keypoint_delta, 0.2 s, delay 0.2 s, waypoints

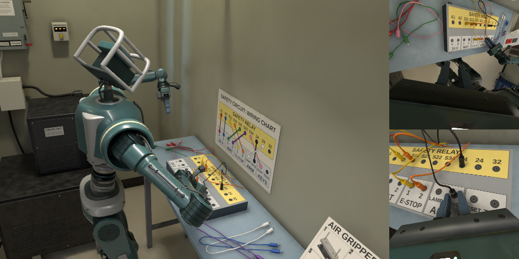R 67 858 1192, 49 68 54, 74 0 -67, 18. L -124 631 1608, 21 85 -49, 14 -52 -84, 21. Base. Camera 1774, 1 42 91, 100 -3 0

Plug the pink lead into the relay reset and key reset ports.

R503496500495500503501500497 L500499500501500501501500501 B500500500
